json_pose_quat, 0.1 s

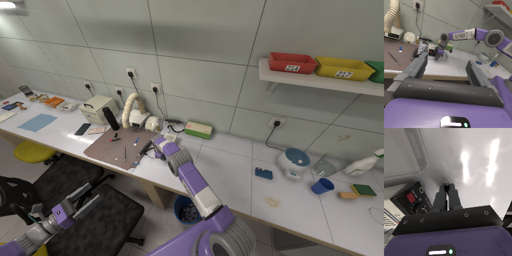R 638 -99 32, 8 -3 -100, -68 73 -7, 11. L 430 247 297, 47 -88 -7, -86 -47 20, 94. Camera 43 -37 906, 63 -32 -71, -45 -89 0
{"right": {"position": [0.638, -0.099, 0.032], "rotation": [0.030, -0.368, 0.929, -0.028], "gripper": 0.011}, "left": {"position": [0.430, 0.247, 0.297], "rotation": [0.409, 0.662, -0.311, 0.546], "gripper": 0.094}}

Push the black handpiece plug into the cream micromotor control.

{"right": {"position": [0.640, -0.103, 0.033], "rotation": [0.037, -0.443, 0.895, -0.034], "gripper": 0.000}}
